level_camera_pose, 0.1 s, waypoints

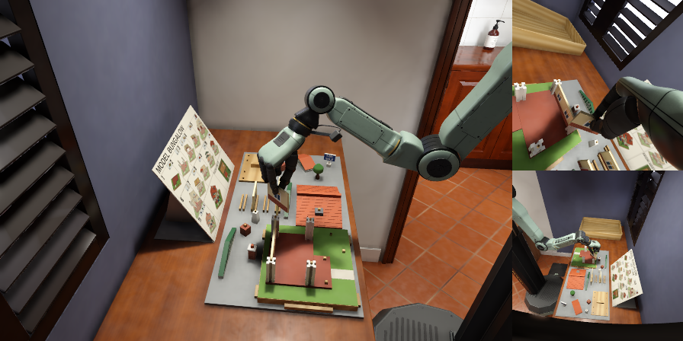R 52 600 787, -2 100 0, -89 -2 -46, 0, tips 19 45 148, 22 64 151, 8 53 76, -14 51 68. Base. Camera 809, -1 57 82, 100 1 0
R513650447498600500411498454000t500500500i500500500m500500500r500500500 B500500500

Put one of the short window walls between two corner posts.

R517649420498600496441496420000t503514495i503485494 B501500500
